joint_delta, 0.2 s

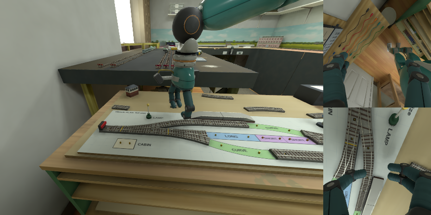R joints 66 85 -73 119 82 -70 79, 376 -333 51, 1 0 -100, 88 -47 1, 43, tips 0 -31 130, 12 29 131, -12 29 131. L joints 99 115 -60 127 122 -102 124, 272 377 342, 0 0 -100, -9 -100 0, 126, tips 0 75 145, 12 -74 147, -12 -74 147. Torso joints 474. Base. Head -43 30. Camera 174 -62 255, 64 -59 -49, -68 -73 0

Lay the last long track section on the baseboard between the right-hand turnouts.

R512497496406533507208499t500499500i500500500m500500500 L503502503501502498501500 T499 B500500500 E501500
